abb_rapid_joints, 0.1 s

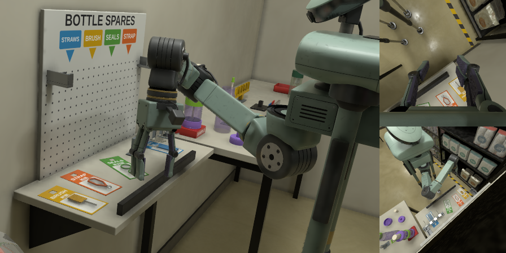R joints 25 103 -59 127 -59 97 -37, 448 247 150, -7 13 -99, 54 84 7, 61. Torso joints 562. Base. Camera 43 972 508, 40 -87 -29, -88 -45 13
MoveAbsJ [24.6,102.8,-58.8,126.7,-58.7,97.2,-37.1], vmax, fine, tool0;
g_MoveTo 61.5;
Set_torso [562.3];
Set_base [0.0,0.0,0.0];

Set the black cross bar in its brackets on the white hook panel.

MoveAbsJ [37.2,97.9,-57.4,131.1,-58.7,97.2,-33.6], vmax, fine, tool0;
g_MoveTo 42.3;
